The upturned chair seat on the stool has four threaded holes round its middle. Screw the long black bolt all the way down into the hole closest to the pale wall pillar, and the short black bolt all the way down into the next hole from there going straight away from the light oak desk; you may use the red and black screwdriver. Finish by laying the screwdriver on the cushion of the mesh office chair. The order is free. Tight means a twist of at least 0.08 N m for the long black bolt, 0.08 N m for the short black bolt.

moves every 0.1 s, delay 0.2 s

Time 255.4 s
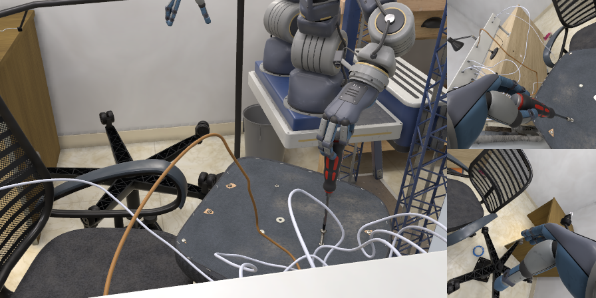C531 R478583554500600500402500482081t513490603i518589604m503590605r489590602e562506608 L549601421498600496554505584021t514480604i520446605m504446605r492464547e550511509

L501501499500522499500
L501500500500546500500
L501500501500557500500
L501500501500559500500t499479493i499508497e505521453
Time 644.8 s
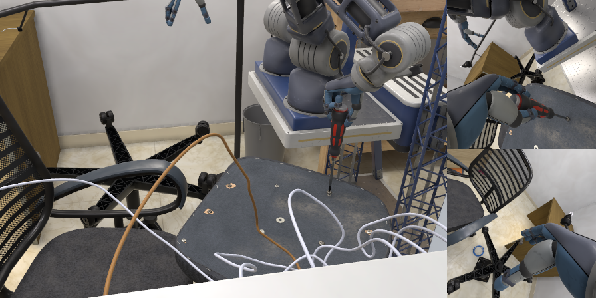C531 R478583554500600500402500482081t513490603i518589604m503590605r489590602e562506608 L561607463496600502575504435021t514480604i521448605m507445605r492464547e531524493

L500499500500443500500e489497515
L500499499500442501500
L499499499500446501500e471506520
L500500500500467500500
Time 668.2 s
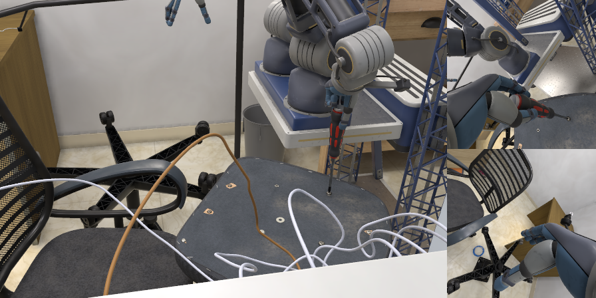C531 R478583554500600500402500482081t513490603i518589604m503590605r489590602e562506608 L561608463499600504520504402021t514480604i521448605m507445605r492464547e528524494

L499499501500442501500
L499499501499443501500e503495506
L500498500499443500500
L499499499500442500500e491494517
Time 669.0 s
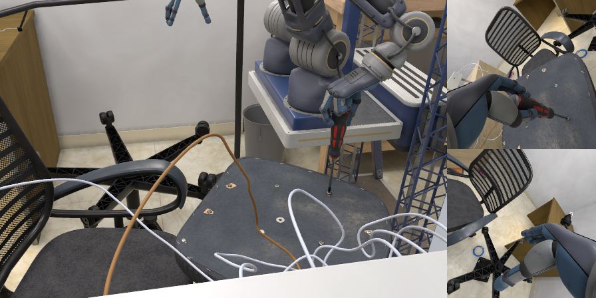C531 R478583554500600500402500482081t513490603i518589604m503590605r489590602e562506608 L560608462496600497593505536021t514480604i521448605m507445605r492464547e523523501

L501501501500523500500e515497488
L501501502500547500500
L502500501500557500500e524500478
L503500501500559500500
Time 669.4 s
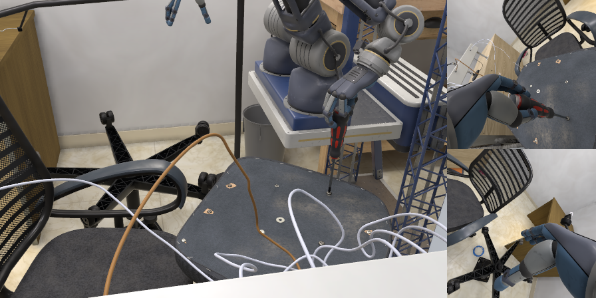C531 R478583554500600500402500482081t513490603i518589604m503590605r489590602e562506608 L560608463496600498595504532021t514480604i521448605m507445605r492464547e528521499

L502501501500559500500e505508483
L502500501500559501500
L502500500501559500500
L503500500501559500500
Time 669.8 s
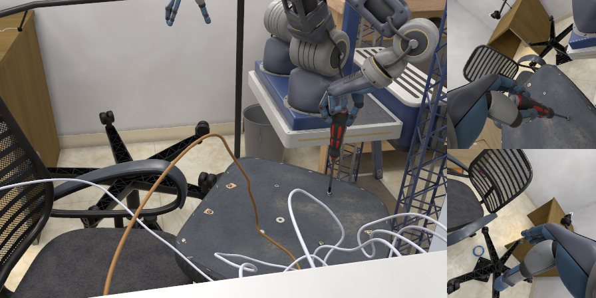C531 R478583554500600500402500482081t513490603i518589604m503590605r489590602e562506608 L561608463496600501586504449021t514480604i521448605m507445605r492464547e531524492

L502500500500559500500e488501509
L501500499500555500500
L501499499500535500500
L501498500500509500500
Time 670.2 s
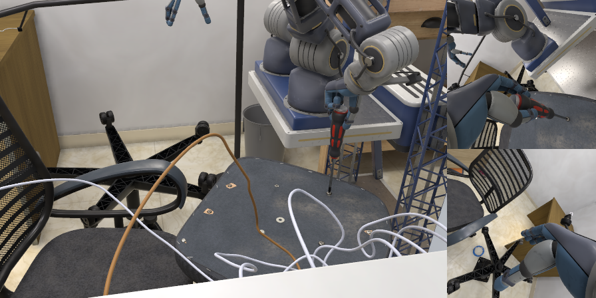C531 R478583554500600500402500482081t513490603i518589604m503590605r489590602e562506608 L561608463499600504516504401021t514480604i521448605m507445605r492464547e527523496

L501498501500478500500
L500499501500454500500
L500499501500443500500
L499498501500442500500
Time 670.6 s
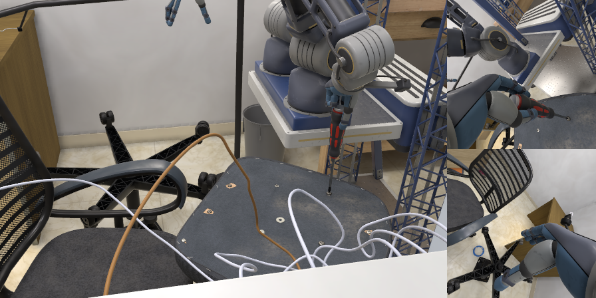C531 R478583554500600500402500482081t513490603i518589604m503590605r489590602e562506608 L562608463499600504520504402021t514480604i521448605m507445605r492464547e528524494

L499499501500442501500e506498499
L499499501500442501500
L500499500500443500500e498494512
L499499500500443500500
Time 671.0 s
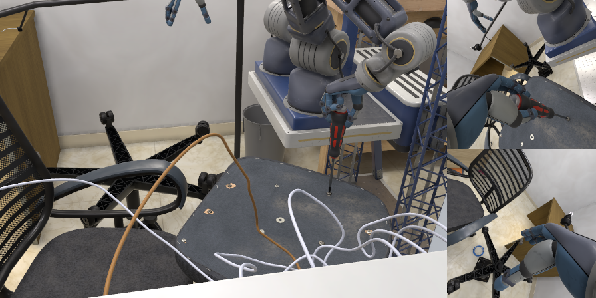C531 R478583554500600500402500482081t513490603i518589604m503590605r489590602e562506608 L561608463496600502588504453021t514480604i521448605m507445605r492464547e531523493

L499499499499442500500e481498521
L500499499499446500500
L500500500500467501500
L501501500500493501500
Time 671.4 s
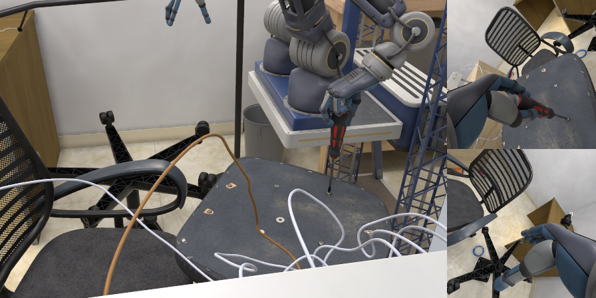C531 R478583554500600500402500482081t513490603i518589604m503590605r489590602e562506608 L560608462496600497593504537021t514480604i521448605m507445605r492464547e523522501

L502501500500523500500e514498488
L501501502500546499500
L502500502500557500500e522501478
L502500501500560500500
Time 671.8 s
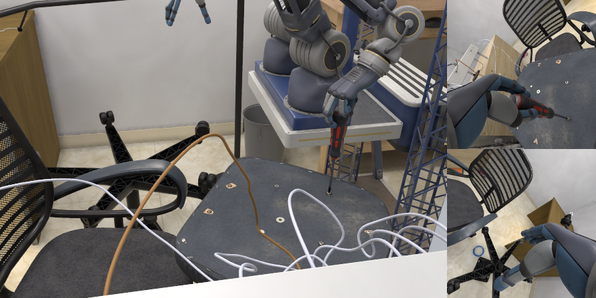C531 R478583554500600500402500482081t513490603i518589604m503590605r489590602e562506608 L560608462496600498594505533021t514480604i521448605m507445605r492464547e528522499

L502501501500560500500
L502500501501559500500e498507489
L503500500501559500500
L502501499500559500500
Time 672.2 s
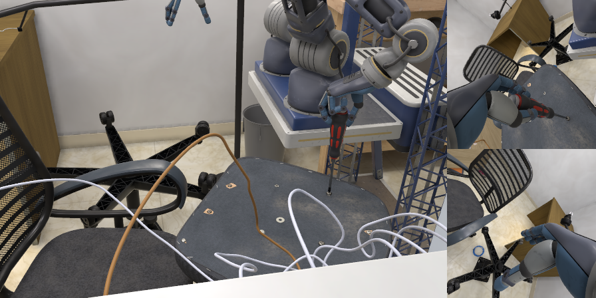C531 R478583554500600500402500482081t513490603i518589604m503590605r489590602e562506608 L561608463496600501586504449021t514480604i521448605m507445605r492464547e531524492

L502500499500559500500
L502500499501556500500
L501500499501535500500
L501500500500513500500
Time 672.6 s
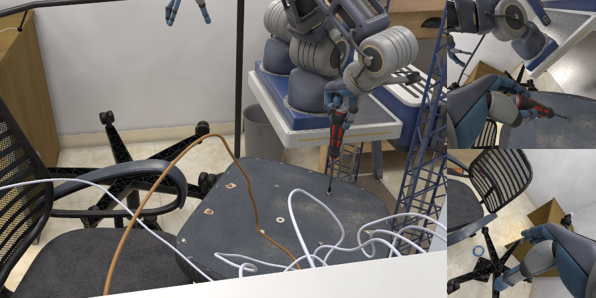C531 R478583554500600500402500482081t513490603i518589604m503590605r489590602e562506608 L562609463499600504517504401021t514480604i521448605m507445605r492464547e528523496

hold
hold
L500499500
L500498500500496500500e497503498
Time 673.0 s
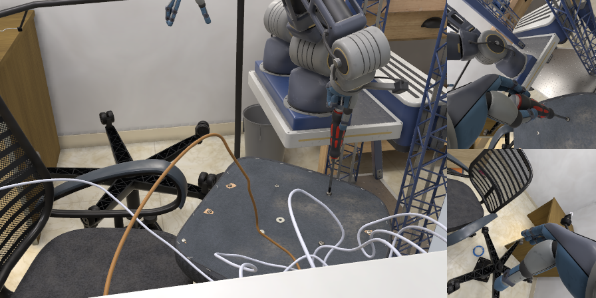C531 R478583554500600500402500482081t513490603i518589604m503590605r489590602e562506608 L562609463500600504496504400021t514480604i521448605m507445605r492464547e527522497

L500498501500476500500
L500499502500454500500
L500499502500444501500
L500499501500442501500
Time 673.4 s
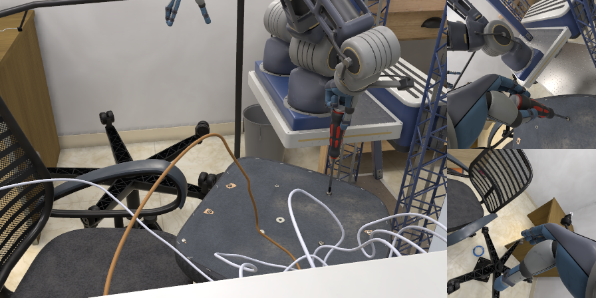C531 R478583554500600500402500482081t513490603i518589604m503590605r489590602e562506608 L561608463499600504531504405021t514480604i521448605m507445605r492464547e528524494

L499499501500442501500e506498499
L499499500500443500500
L499499500500443500500
L499498500499443500500e492493518
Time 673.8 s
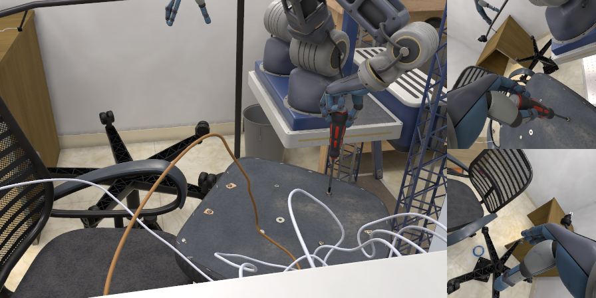C531 R478583554500600500402500482081t513490603i518589604m503590605r489590602e562506608 L561608463496600501593504462021t514480604i521448605m507445605r492464547e531523493

L500498499499442500500
L500499499500446500500e472504520
L500501500500467501500
L500501500500493500500
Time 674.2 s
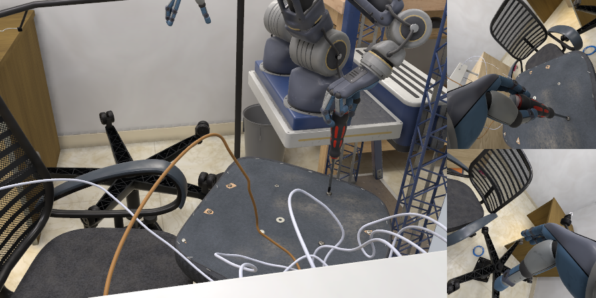C531 R478583554500600500402500482081t513490603i518589604m503590605r489590602e562506608 L560608462496600497589504545021t514480604i521448605m507445605r492464547e523522501

L502501501500523500500e516497490
L502501501500546500500
L502500501500557500500e524500479
L502500502500559500500
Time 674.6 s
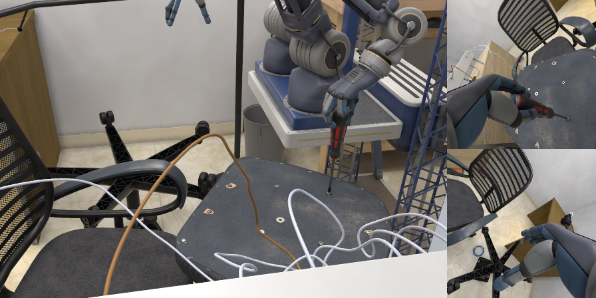C531 R478583554500600500402500482081t513490603i518589604m503590605r489590602e562506608 L560609463496600498597505522021t514480604i521448605m507445605r492464547e528522499

L502501501500559500500e504508483
L502500500500559500500
L502500500501559500500
L502501500501559500500t499477492m498516493
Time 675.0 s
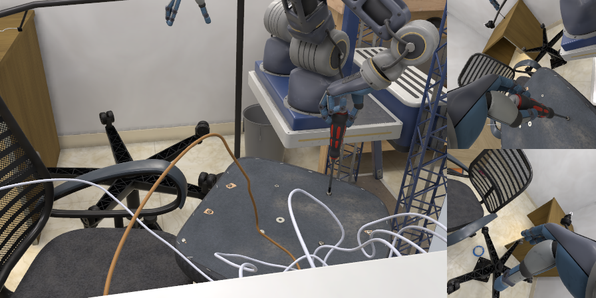C531 R478583554500600500402500482081t513490603i518589604m503590605r489590602e562506608 L561609463496600502580504440021t514480604i521448605m507445605r492464547e531524492

L502500500500559500500e488500509
L502500499500555500500
L501499499500534500500
L501498500500508500500
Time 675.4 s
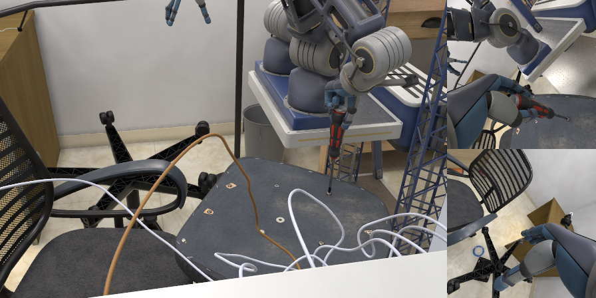C531 R478583554500600500402500482081t513490603i518589604m503590605r489590602e562506608 L562609463499600504507504400020t514479604i521447605m506445605r492464547e527523496

L501498501500478500500
L500498502500454500500
L499499501500444500500
L499499501500442500500
